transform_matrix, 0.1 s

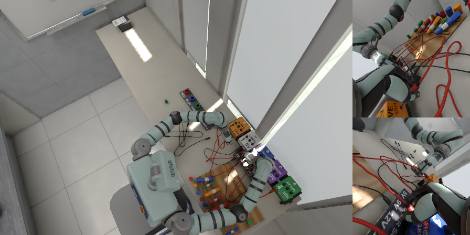R 636 -115 97, -1 1 -100, -1 100 1, 24, tips 12 20 104, 18 57 105, 3 57 105. L 609 47 98, 13 -1 -99, 4 100 0, 8, tips 12 -28 104, 18 -48 105, 3 -48 105. Base. Camera 186 -268 1509, 15 40 -90, 86 -50 -8
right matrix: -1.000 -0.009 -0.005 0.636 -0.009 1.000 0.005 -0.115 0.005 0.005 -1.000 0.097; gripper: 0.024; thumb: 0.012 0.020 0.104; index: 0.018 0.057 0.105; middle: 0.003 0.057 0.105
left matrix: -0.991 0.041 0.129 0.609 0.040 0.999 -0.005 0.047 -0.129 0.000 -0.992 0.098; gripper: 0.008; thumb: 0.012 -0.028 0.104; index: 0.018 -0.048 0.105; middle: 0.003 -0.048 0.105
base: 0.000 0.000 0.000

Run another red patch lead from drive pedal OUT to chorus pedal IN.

right matrix: -1.000 -0.008 -0.005 0.636 -0.009 1.000 0.005 -0.115 0.005 0.005 -1.000 0.097; gripper: 0.021; thumb: 0.012 0.022 0.104; index: 0.018 0.055 0.105; middle: 0.003 0.056 0.105
left matrix: -0.991 0.041 0.128 0.609 0.041 0.999 -0.006 0.047 -0.129 0.000 -0.992 0.098; gripper: 0.000; thumb: 0.013 -0.044 0.098; index: 0.017 -0.039 0.101; middle: 0.004 -0.041 0.102
